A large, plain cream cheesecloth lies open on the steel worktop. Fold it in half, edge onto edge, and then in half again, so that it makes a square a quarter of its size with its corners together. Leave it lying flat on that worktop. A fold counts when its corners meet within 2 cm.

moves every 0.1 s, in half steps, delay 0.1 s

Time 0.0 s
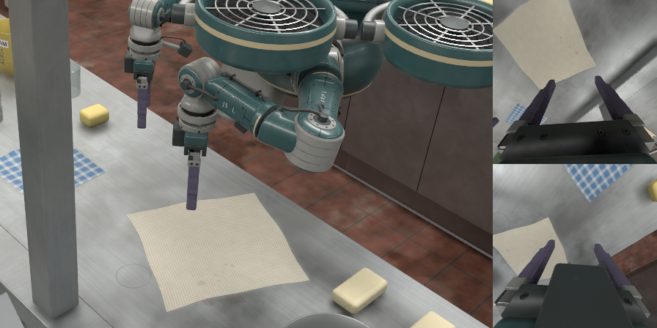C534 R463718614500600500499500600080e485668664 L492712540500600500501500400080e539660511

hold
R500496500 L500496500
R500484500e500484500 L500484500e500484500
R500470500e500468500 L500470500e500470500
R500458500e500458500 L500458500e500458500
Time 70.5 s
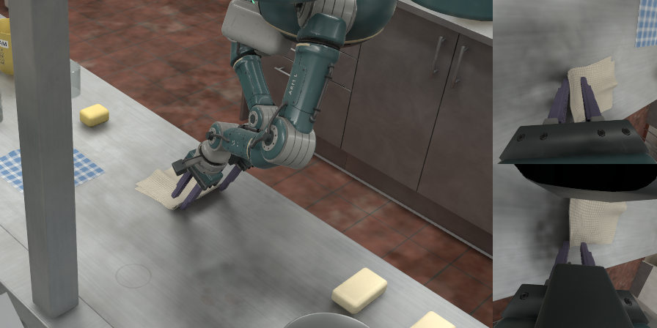C534 R506762618465590524437458565022e515678650 L485761598464590523437458566022e532681542

R506476495494500496500 L504474494494500496500
R511464493493500493500 L507464489493500493500
R508458495491502491500e476494528 L505460488493500491500
R495460508487502489500 L490462503491502487500
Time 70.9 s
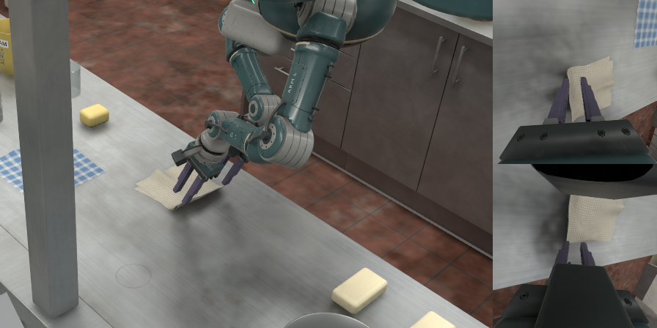C534 R508754617469593519435465568022e510677654 L486754596468593519435464567022e531679539

R478468522485500487500 L474468520491504483500
R467478531487500489500 L463476531493504483500
R469486531487502489500 L463486529495504486500
R473490530489502491500 L468492527497502488500
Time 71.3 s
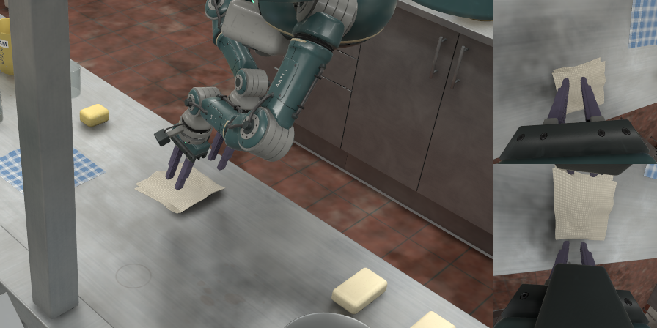C534 R502749622478597509433478571022e502673668 L479749601480597515434475571022e520679546

R476494524493502493500 L474494522499502490500
R487496513 L487496513499502494500
R496498504498500500500
hold
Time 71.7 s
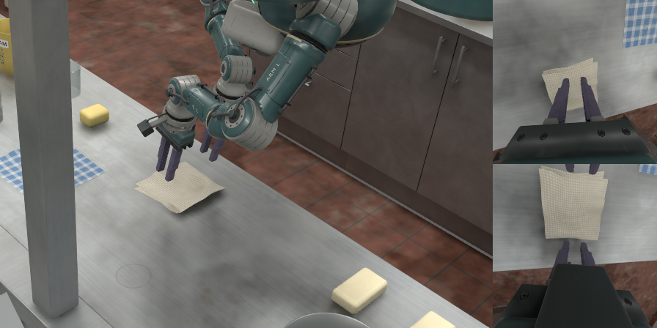C534 R499748626481598505433483572022e500671674 L476748604485598514434479572022e516679551

hold
R482502502496500498496 L501502490502500502496
R463504507488500495491 L504502480506500504491
R447504510485502493500 L506502474508502505500e527498466
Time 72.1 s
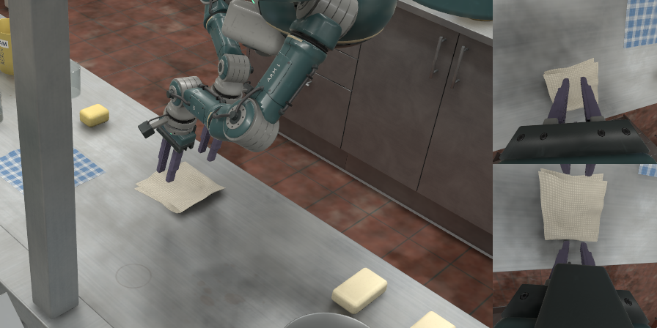C534 R496748626482598502433487573022e499669677 L476748602483597516434477571017e517678548

R435504506481502490487 L511504471508502505492
R424504494480500494500 L509508471508502505500
R417506481480500498500 L506510472508502505500
R419508463484502501500 L506512480
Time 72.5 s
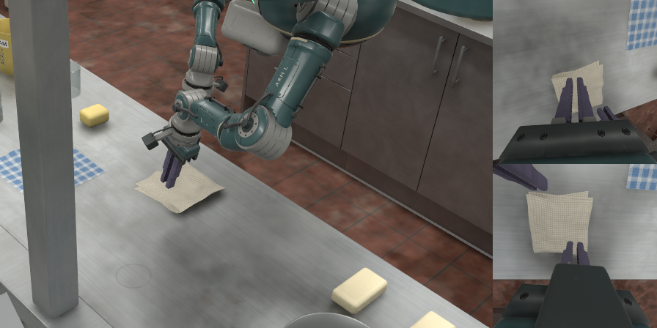C534 R480750625487598488433500574008e497665681 L478750596480596522436471571008e522677541

R424508449488502505492 L501516490504500502492
R435512442491500509500 L500520496
R443520443495500510500 L500522498
R456530454497500508500 L500524500
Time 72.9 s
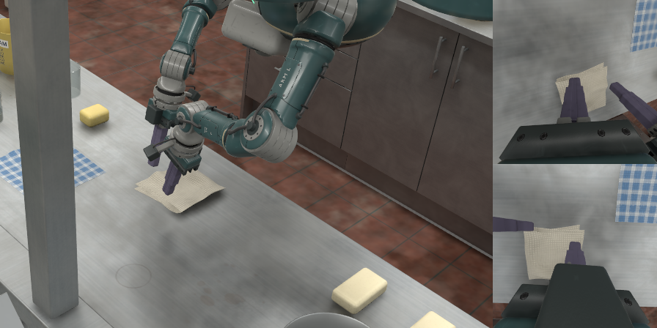C534 R465752614482597481433502575000e496666668 L478754595479595523436469571000e524678541

R471538467499500506500 L498528500
R485538483 L500528500
R495532492502500502500 L500524498
R498520498 L502514500
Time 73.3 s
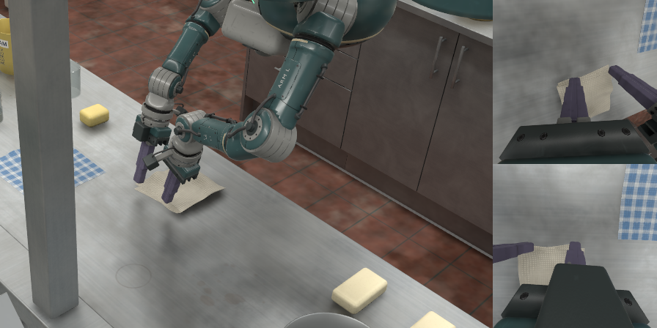C534 R461760609480596481433501575000e501669655 L478759595479595523436469571000e524679543

hold
hold
hold
R498510502496500506500 L500510500
R500520500491500511500 L502520502
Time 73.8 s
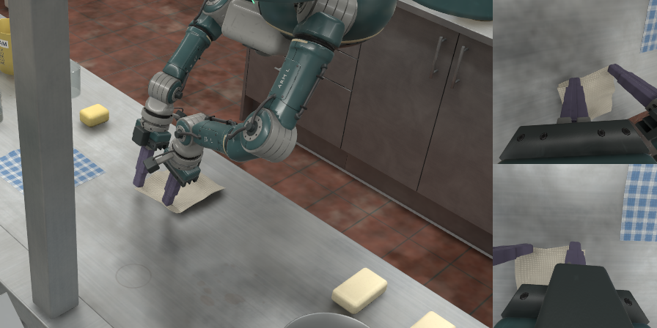C534 R461761609479596481433500575000e502670654 L478760595479595523436469571000e524679544

R504520500 L504522502
R502514500496500504500 L500516500
L500508498
R502506502 L504506494
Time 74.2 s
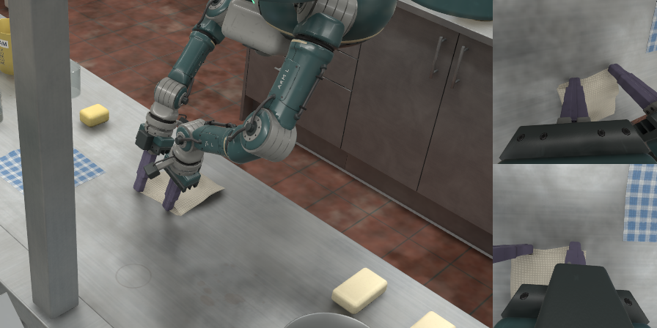C534 R461764609474594477433500575000e504672655 L478764595479595523436469570000e524680545

L509506493
L511506489
L511506489
L511506489
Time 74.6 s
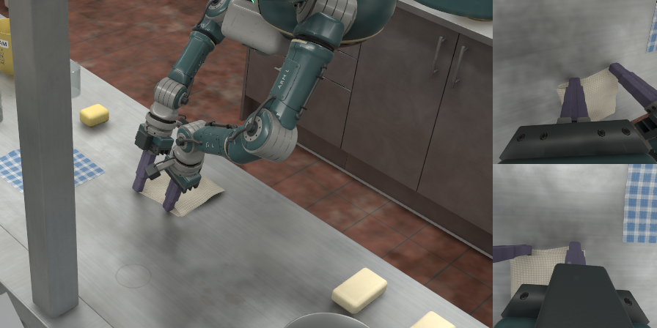C534 R460764609474594477433500574000e504672655 L479764594479595524436468570000e525680544

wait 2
L506506495
hold
L506504495
R502498502 L506496495
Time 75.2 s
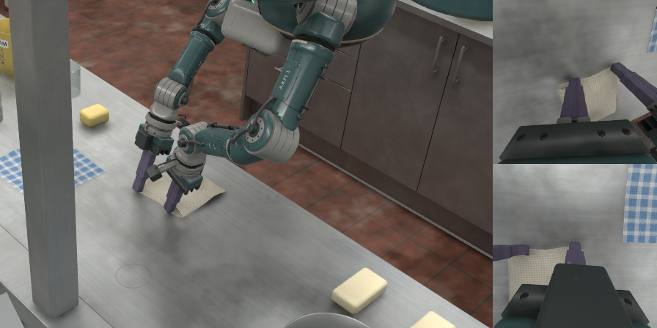C534 R460764609474594477433500574000e504672655 L479764593479595524436468570000e525680543

R502488502502500498510 L504484496498500498510
R500468502502500498507 L498464496498500500507
R499450506502500498514 L495448492496500498514
R504438520504500496500 L495440486494500496500
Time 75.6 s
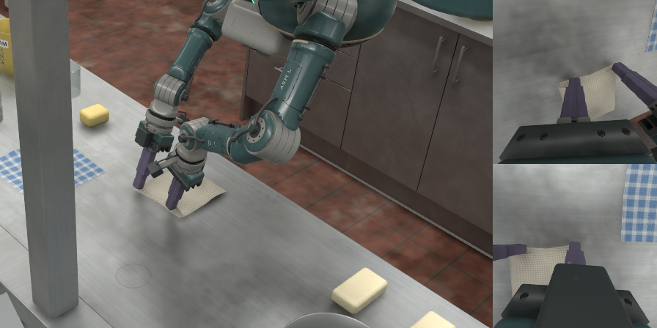C534 R461759609475594478433500575005e499669662 L480758592480595523436470571003e525678540

R511432535507500493518 L494434481495500494520
R519440554507500491500 L492442475493502493500
R526450568507500491525e485472581 L490452471491502491531
R533460579509500489500e495476580 L490462471491500491500
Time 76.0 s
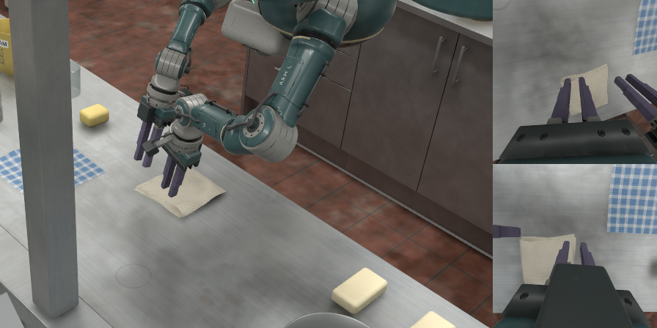C534 R464746618479596482433500575031e494662677 L478745588484597518435476573024e522673535

R533464581509500489518 L489466469491500491524
R530470575509500489500 L490472471491500491500
R528476569509500491509 L490478475491500491513
R525480556507500493500 L494482477493500493500
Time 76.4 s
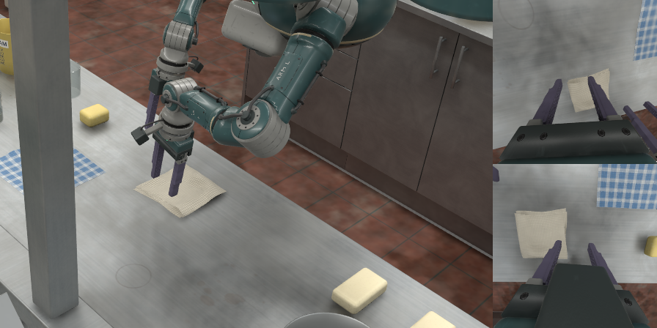C534 R470739634486598488433500575057e494656692 L476738581490599511434485574057e518669534

R518484546504500494500 L495486484494500496500
R510492525 L497492490
R503498508502500498500
hold
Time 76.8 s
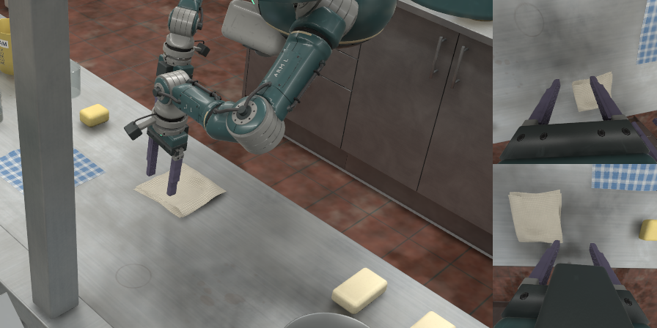C534 R473736642489599490433500575060e496654697 L475736578493599508434489574060e517668533

hold
hold
hold
hold
